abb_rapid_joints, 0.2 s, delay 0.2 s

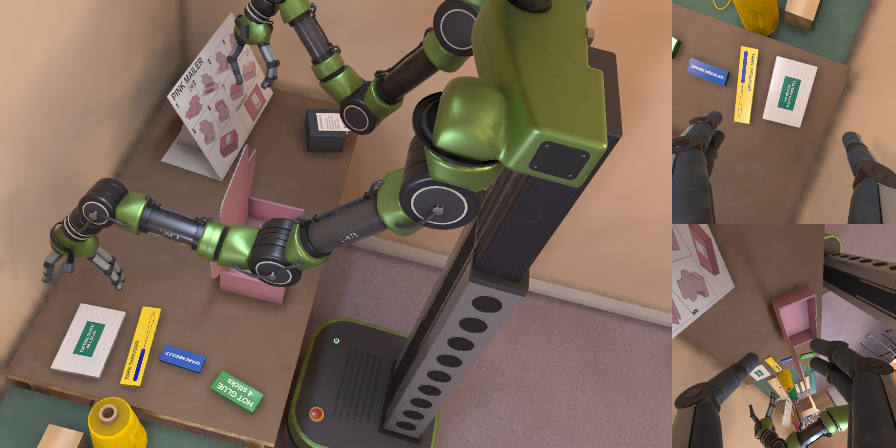R joints 18 21 112 25 -108 -167, 535 -280 378, -20 44 -88, -96 10 26, 55, tips 0 -36 145, 12 36 146, -12 36 147. L joints 1 32 66 -18 -61 -166, 717 275 210, -5 15 -99, 97 25 -1, 126, tips 0 74 145, 12 -74 146, -12 -73 147. Torso joints 762. Base. Camera 191 855 1372, 3 -62 -79, -96 -24 14
T_ROB_R: MoveAbsJ [18.5,21.3,112.4,25.3,-108.5,-167.3], vmax, fine, tool0;
T_ROB_R: g_MoveTo 55.2;
T_ROB_R: Set_thumb [0.0,-36.5,145.5];
T_ROB_R: Set_index [11.5,36.1,146.4];
T_ROB_R: Set_middle [-11.5,35.5,146.5];
T_ROB_L: MoveAbsJ [1.1,31.5,66.2,-17.6,-60.8,-166.1], vmax, fine, tool0;
T_ROB_L: g_MoveTo 126.1;
T_ROB_L: Set_thumb [0.0,74.5,145.3];
T_ROB_L: Set_index [11.5,-73.5,146.2];
T_ROB_L: Set_middle [-11.5,-73.4,146.5];
Set_torso [762.2];
Set_base [0.0,0.0,0.0];

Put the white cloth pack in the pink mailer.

T_ROB_R: MoveAbsJ [18.8,21.5,111.6,25.4,-108.1,-167.6], vmax, fine, tool0;
T_ROB_R: g_MoveTo 55.3;
T_ROB_R: Set_thumb [0.0,-36.7,145.5];
T_ROB_R: Set_index [11.5,36.5,146.4];
T_ROB_R: Set_middle [-11.5,35.3,146.5];
T_ROB_L: MoveAbsJ [0.8,31.9,65.4,-18.0,-60.6,-165.7], vmax, fine, tool0;
T_ROB_L: Set_thumb [0.0,74.7,145.2];
T_ROB_L: Set_index [11.5,-73.4,146.3];
T_ROB_L: Set_middle [-11.5,-73.8,146.4];
Set_base [-25.4,94.7,-6.0];
